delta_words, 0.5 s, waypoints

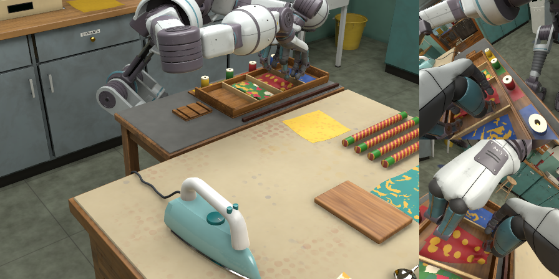R 296 751 1728, -4 100 -2, 81 4 58, 16, tips 22 40 153, 30 76 154, 6 76 154. L 231 747 1816, -9 100 3, 81 6 58, 16, tips 22 -40 153, 30 -76 154, 6 -76 154. Base. Camera 808, 0 51 86, 100 0 0

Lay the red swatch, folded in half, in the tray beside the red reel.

R right 5 up 50 away 5 tipaway 1 ccw 2 tipright 2 open 1t500500500i500500501m500500500 L right 4 up 47 away 3 tipaway 2 ccw 2 tipright 2 open 1t500501500i500499500m500500500 B500500500
